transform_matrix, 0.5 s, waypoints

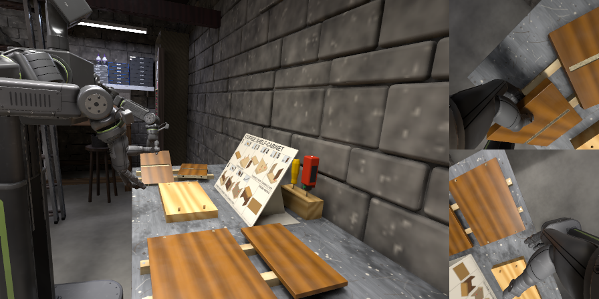R 379 -381 230, 77 48 -42, -36 -22 -91, 81, tips 13 -10 103, 18 89 104, 3 90 105, -11 90 102, -24 88 86. L 369 316 113, 11 -83 -54, 7 -54 84, 10, tips 14 -28 104, 20 -51 105, 4 -52 104, -10 -53 101, -23 -69 92. Base. Camera 424 -1026 406, 23 96 -19, 97 -22 5
right matrix: 0.526 -0.358 0.772 0.379 -0.850 -0.222 0.477 -0.381 0.000 -0.907 -0.421 0.230; gripper: 0.081; thumb: 0.013 -0.010 0.103; index: 0.018 0.089 0.104; middle: 0.003 0.090 0.105; ring: -0.011 0.090 0.102; little: -0.024 0.088 0.086
left matrix: 0.991 0.069 0.111 0.369 0.131 -0.537 -0.833 0.316 0.002 0.841 -0.541 0.113; gripper: 0.010; thumb: 0.014 -0.028 0.104; index: 0.020 -0.051 0.105; middle: 0.004 -0.052 0.104; ring: -0.010 -0.053 0.101; little: -0.023 -0.069 0.092
base: 0.000 0.000 0.000

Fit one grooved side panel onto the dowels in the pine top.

right matrix: 0.526 -0.357 0.772 0.379 -0.850 -0.222 0.477 -0.381 0.001 -0.907 -0.420 0.230
left matrix: 0.992 0.092 0.083 0.375 0.124 -0.716 -0.687 0.269 -0.004 0.692 -0.722 0.164; gripper: 0.000; thumb: 0.015 -0.051 0.094; index: 0.017 -0.040 0.101; middle: 0.003 -0.046 0.103; ring: -0.010 -0.052 0.101; little: -0.023 -0.070 0.092
